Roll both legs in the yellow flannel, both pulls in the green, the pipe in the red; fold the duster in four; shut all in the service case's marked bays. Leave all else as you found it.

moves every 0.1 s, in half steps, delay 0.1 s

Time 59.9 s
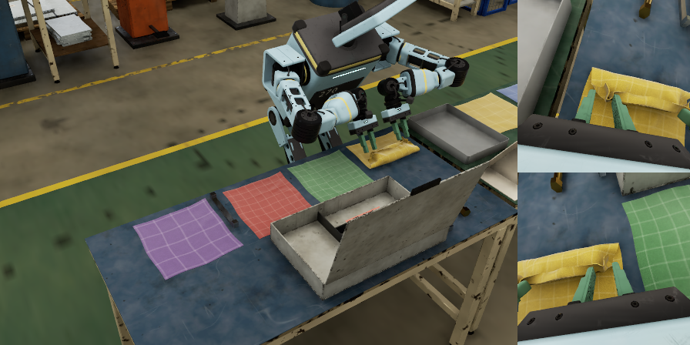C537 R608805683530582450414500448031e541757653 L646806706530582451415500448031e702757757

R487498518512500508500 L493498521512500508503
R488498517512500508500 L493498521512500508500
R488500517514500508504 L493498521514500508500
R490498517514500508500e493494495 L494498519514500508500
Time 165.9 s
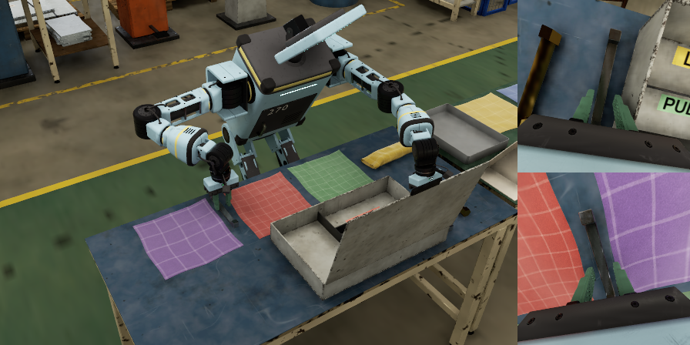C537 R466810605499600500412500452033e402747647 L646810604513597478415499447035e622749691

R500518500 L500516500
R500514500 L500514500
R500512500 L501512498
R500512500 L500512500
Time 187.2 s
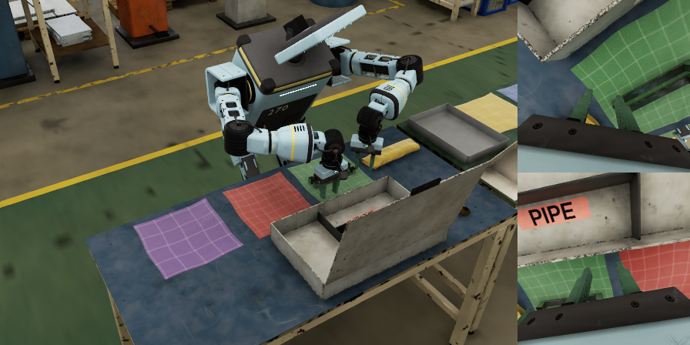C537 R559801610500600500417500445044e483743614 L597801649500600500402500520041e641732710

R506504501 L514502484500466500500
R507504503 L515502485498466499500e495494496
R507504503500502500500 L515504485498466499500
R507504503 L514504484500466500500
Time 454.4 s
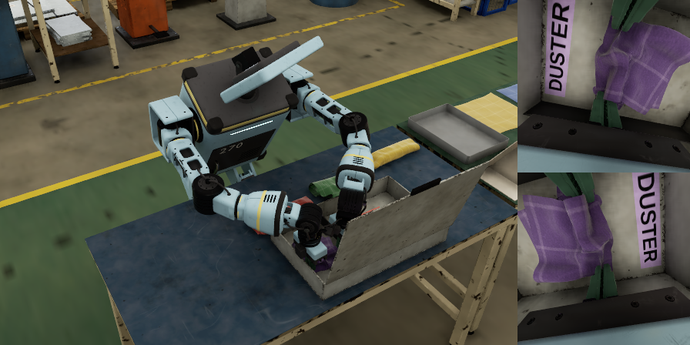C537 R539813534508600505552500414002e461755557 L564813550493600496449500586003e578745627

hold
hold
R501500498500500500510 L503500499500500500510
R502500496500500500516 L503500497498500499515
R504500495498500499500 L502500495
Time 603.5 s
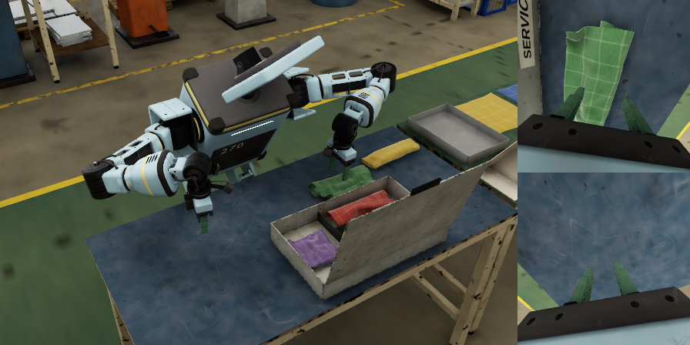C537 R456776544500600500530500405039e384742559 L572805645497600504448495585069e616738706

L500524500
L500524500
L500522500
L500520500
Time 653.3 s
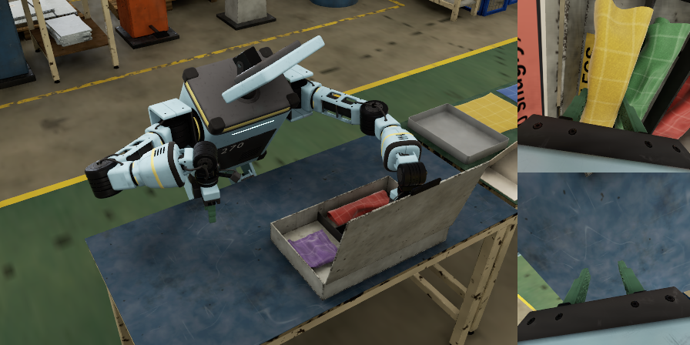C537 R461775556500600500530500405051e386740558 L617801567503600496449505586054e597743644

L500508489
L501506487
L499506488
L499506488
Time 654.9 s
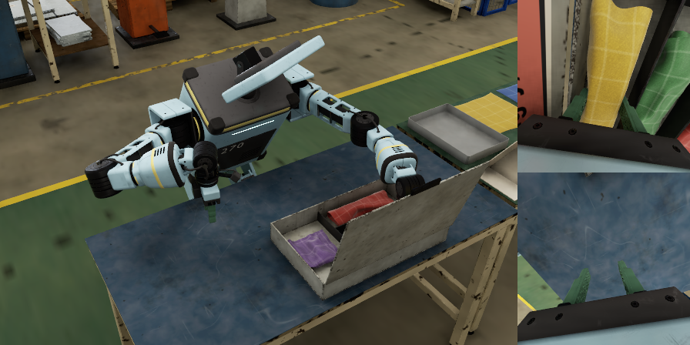C537 R461775556500600500530500405051e386740558 L615808560503600496449505586054e589749635

L496508498
L496506498
L498504499
hold
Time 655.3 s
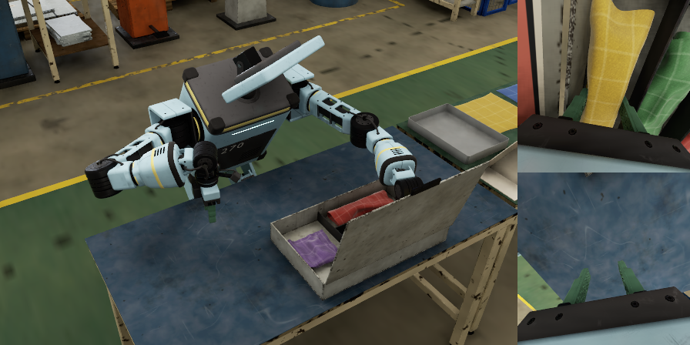C537 R461775556500600500530500405051e386740558 L615810560503600496449505586054e588750635

hold
L500498500
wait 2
L500500500
hold
L500502500
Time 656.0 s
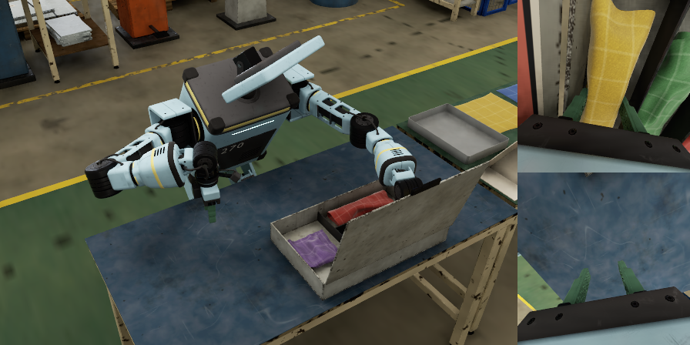C537 R461775556500600500530500405051e386740558 L615811560503600496449505586054e588750635

L500502500
L500502500
L500502500
hold
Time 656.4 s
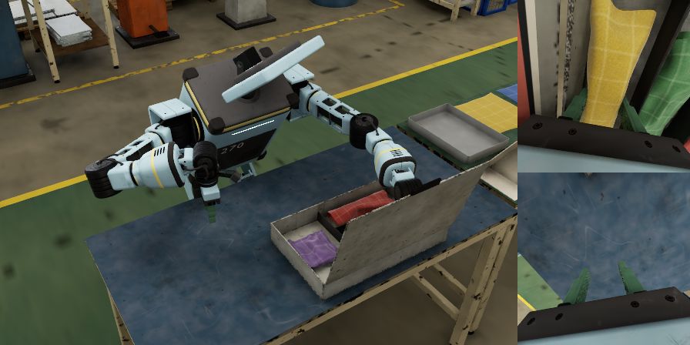C537 R461775556500600500530500405051e386740558 L615812560503600496449505586054e588750635

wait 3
L500502500500500500510
hold
L499502502500500500506
L503500499
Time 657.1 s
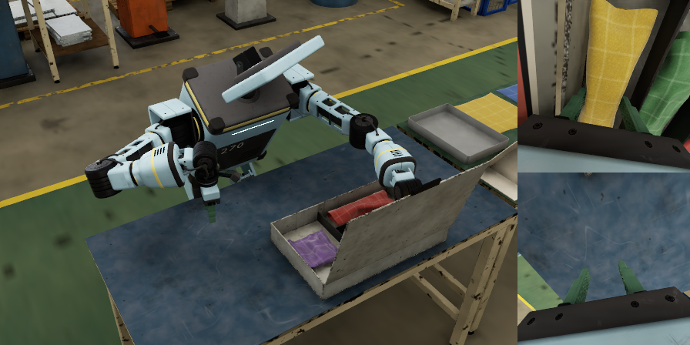C537 R461775556500600500530500405051e386740558 L614812560502600496449505586063e588751635

L500500500500500500504
L497498503e507488505
L498498504498500499504e511488509
L499500502
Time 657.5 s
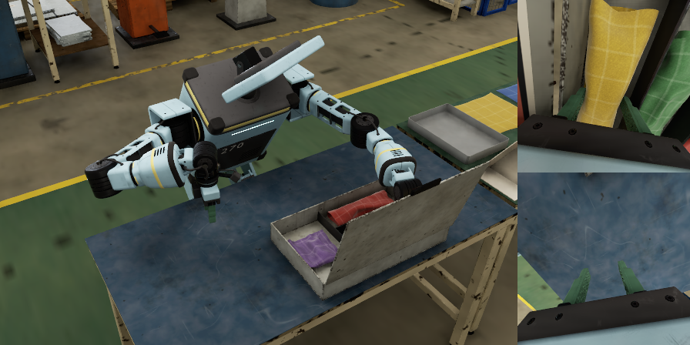C537 R461775556500600500530500405051e386740558 L614812561503600496449505586064e589750635

L499500502
hold
L499496502
L499494502
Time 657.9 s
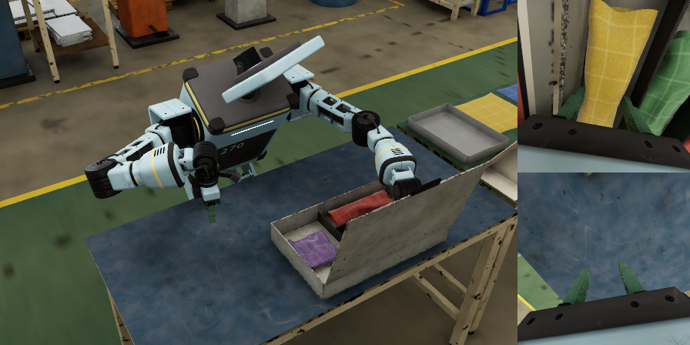C537 R461775556500600500530500405051e386740558 L614812561503600495449506586065e590749636

L498488504
L499484502
L500482500
L498480499
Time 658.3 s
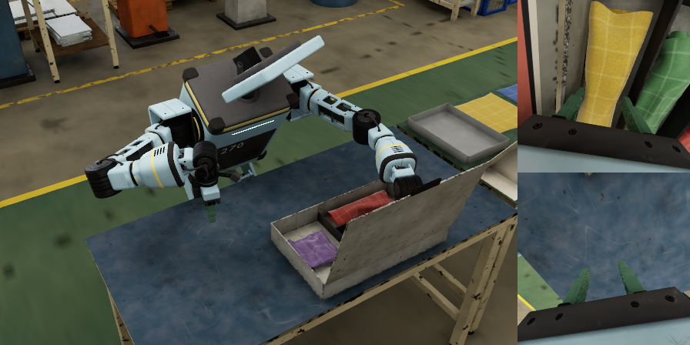C537 R461775556500600500530500405051e386740558 L614809561503600495449506586066e591748637

L499478502
L499476502
L499470502
L498466504
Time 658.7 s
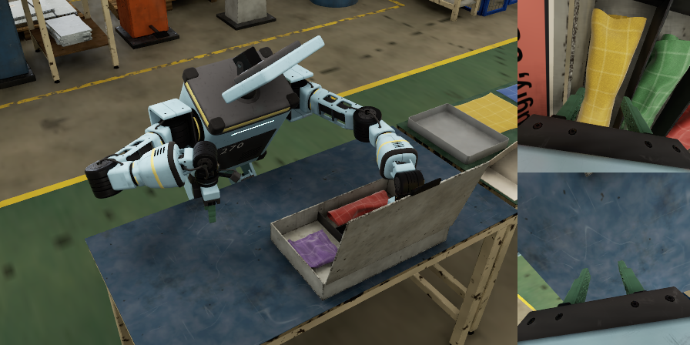C537 R461775556500600500530500405051e386740558 L614804561503600495449506586066e591745637

L498458505502500501503
L497448507
L494446508
L496448509
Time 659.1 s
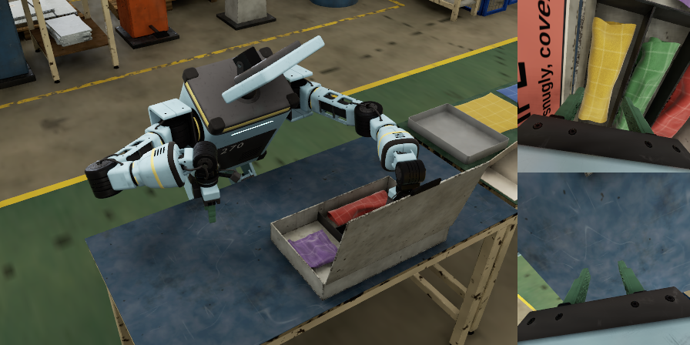C537 R461775556500600500530500405051e386740558 L613792563503600496449505586069e592739639

L495456507
L496468505
L498482504
hold
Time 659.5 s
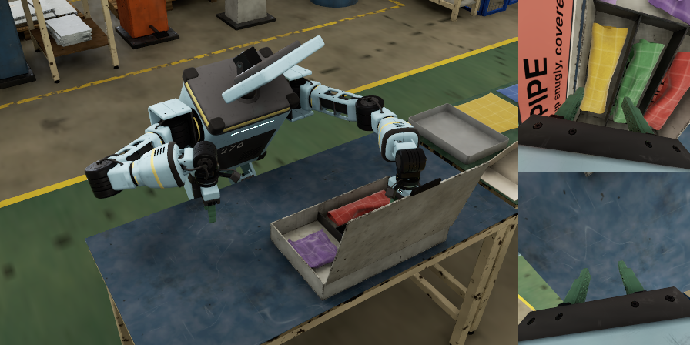C537 R461775556500600500530500405051e386740558 L612785564502600496449505586069e593736640

hold
L500500500
hold
Re500500500 L497498501499500497503e502490505
L497492503500502496500
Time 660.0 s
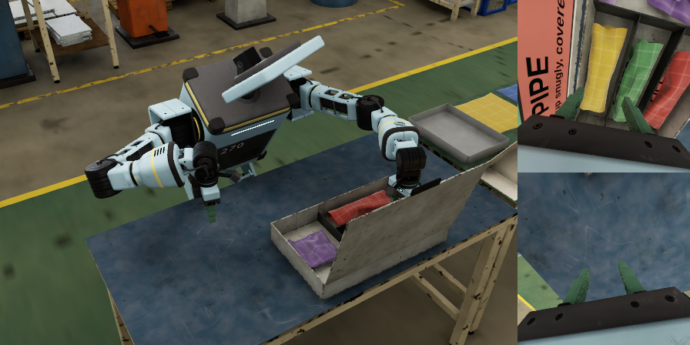C537 R461775556500600500530500405051e386740558 L612785564502600496449505586069e593736641

L495484507499508493500
L490478507498514490500
L488468508496516485506
L484462511497520483500
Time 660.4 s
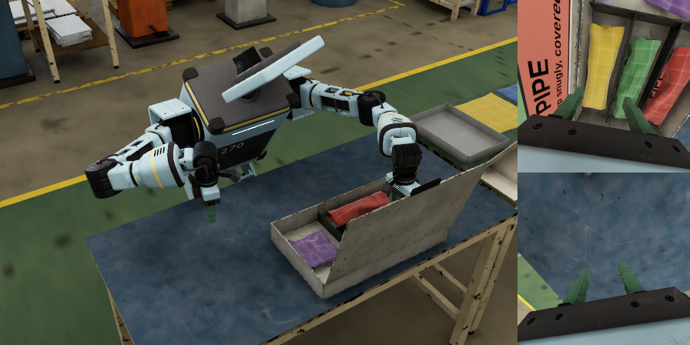C537 R461775556500600500530500405051e386740558 L611781565508600494454508589072e595732644

L483456510497522481504
L483456508497522481500
L485456504496522481504e503466519
L488456501496522481500
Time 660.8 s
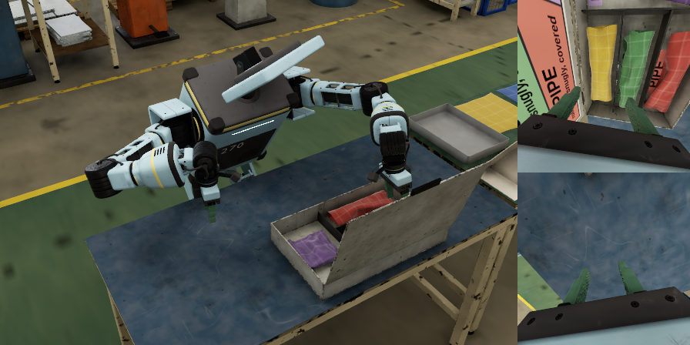C537 R461775556500600500530500405051e386740558 L607771567522597489473517595086e597724650

L488458497497522481503
L490460493497522483500
L491462491497520483504
L491458490497520483500
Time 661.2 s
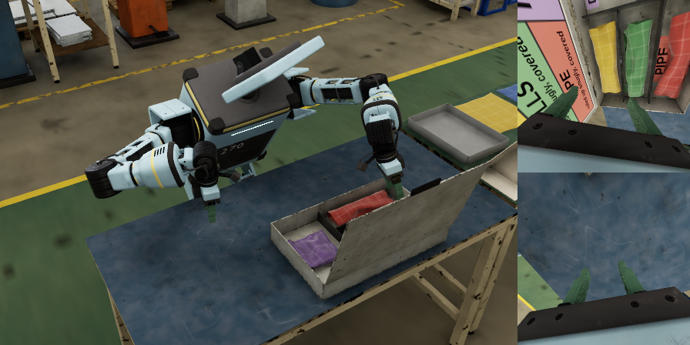C537 R461775556500600500530500405051e386740558 L605763566532593482490522597089e597720651

L490458489497520483504
L489458491497520483500
L490458489497520483503e492476508
L490456489497522481500e491474509
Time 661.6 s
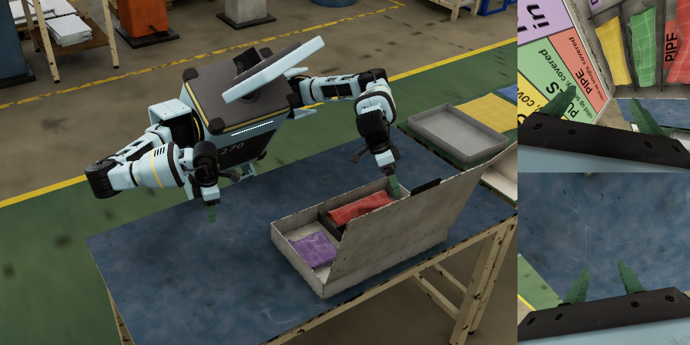C537 R461775556500600500530500405051e386740558 L602753564541587473510525596100e595714653

L490456489497522481504e492476508
L490458489495520482500
L490458489495520482500
L489460491497522481500
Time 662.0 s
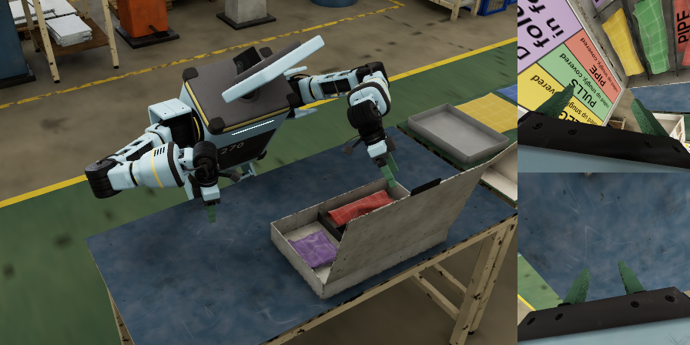C537 R461775556500600500530500405051e386740558 L600744562547581465526525593104e594711654

L490458489497522481503
L491458485496522481500
L493456482496522481500
L495456478496524481500e498498499
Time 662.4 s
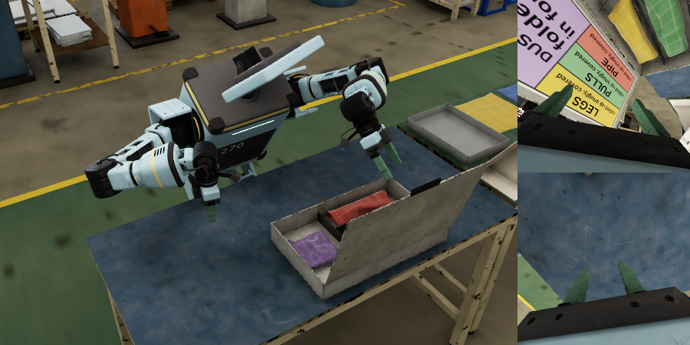C537 R461775556500600500530500405051e386740558 L598735559552572454545522586107e593708656

L497456472496524481503e499504497
L500458471496524481500
L499458469496524481500
L501460468496522481500
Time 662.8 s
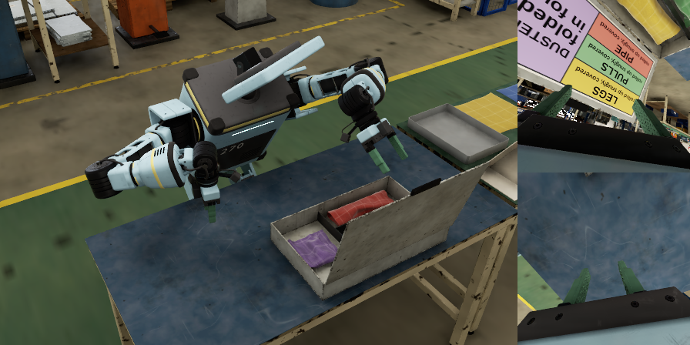C537 R461775556500600500530500405051e386740558 L597725554552563443563517576110e593707655

L503468469497520483500
L504472471496518485500
L506478472497516488500
L509484469497514488500
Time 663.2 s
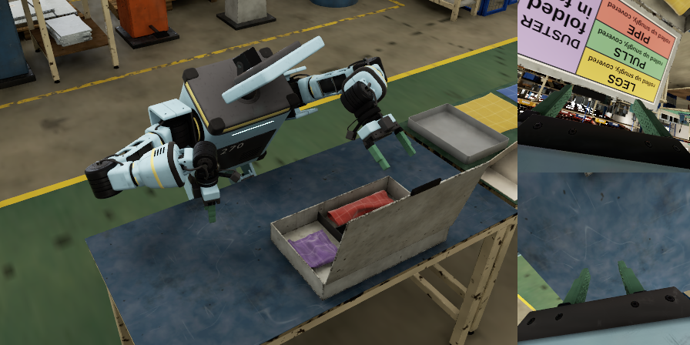C537 R461775556500600500530500405051e386740558 L598718547551554433575510565110e592707654

L513488466497512488500
L515490465498510490500
L515488465498510490500
L513490466497510492500
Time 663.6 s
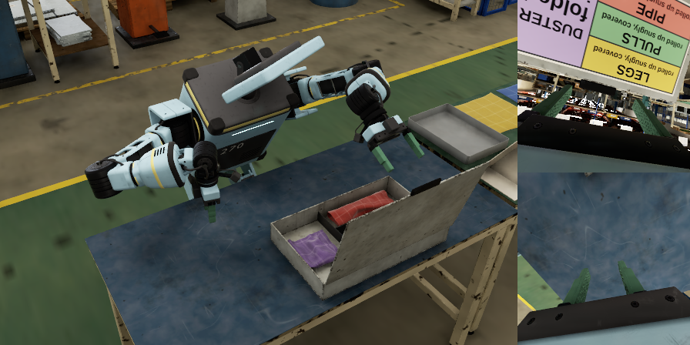C537 R461775556500600500530500405051e387740558 L601715540549549428582504557110e590708651

L512492473498508495500
L509496480500506496500
L505496489
L502498495
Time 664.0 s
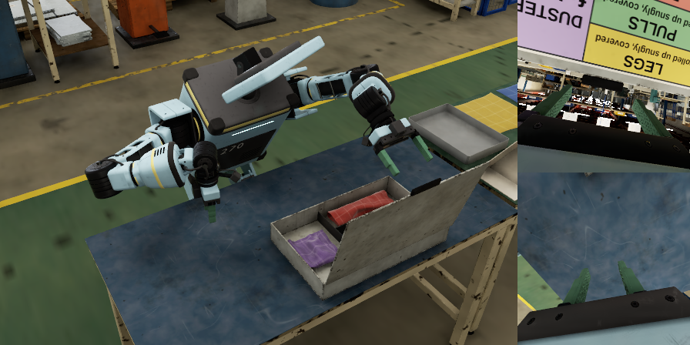C537 R461775556500600500530500405051e387740558 L604713533546546424585500552110e588710647

hold
hold
hold
L504504495
L508510486
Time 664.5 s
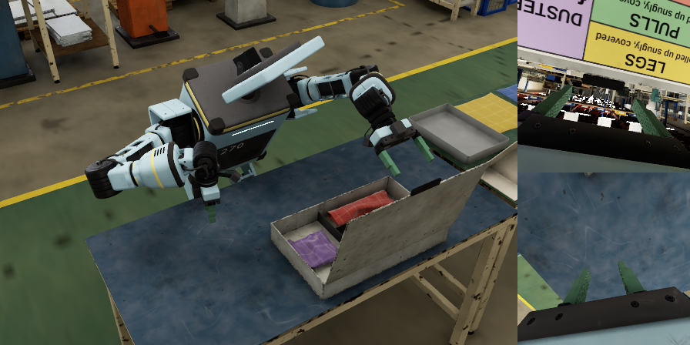C537 R461775556500600500530500405051e387740558 L604713533546546424585500552110e588710647

L513516475
L516518470
L516516470
L514516473
